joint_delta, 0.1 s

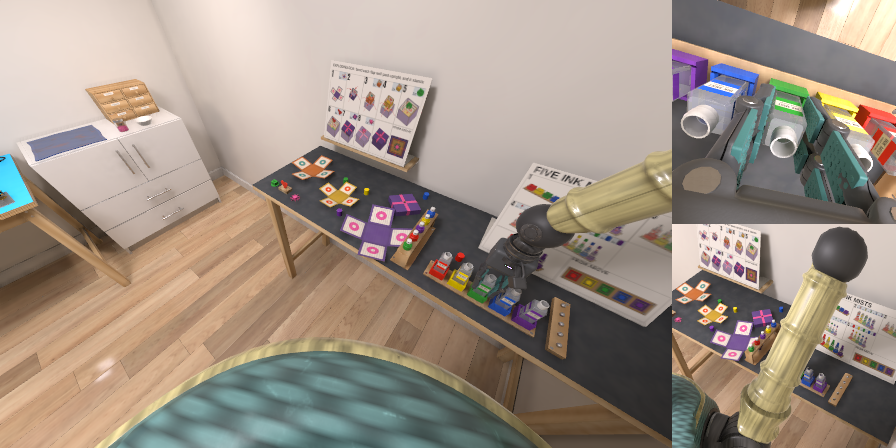R joints 153 23 -3 136 -54 -23 64, 508 -323 69, 1 0 -100, 45 89 0, 29. Torso joints 594. Camera 129 16 623, 67 14 -73, 21 -98 0

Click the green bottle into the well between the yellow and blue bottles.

R502507502499503495495515
